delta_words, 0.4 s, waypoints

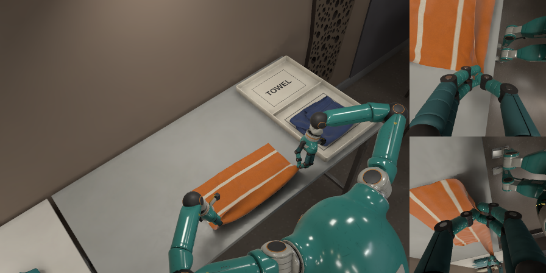R 314 1452 1013, -26 93 -25, 43 -12 -90, 0, tips 0 -5 143, 12 7 145, -12 4 144. L -55 1451 758, 32 93 16, 66 -10 -74, 0, tips 0 1 143, 12 -3 148, -12 1 146. Base. Camera 2367, -6 77 63, 100 7 0

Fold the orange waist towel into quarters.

R left 18 up 8 away 30 tipnear 1 cw 3 tipright 1t500514492i500488495m500492496 L left 21 up 10 away 29 ccw 2 open 1t500478485i500524486m500519488
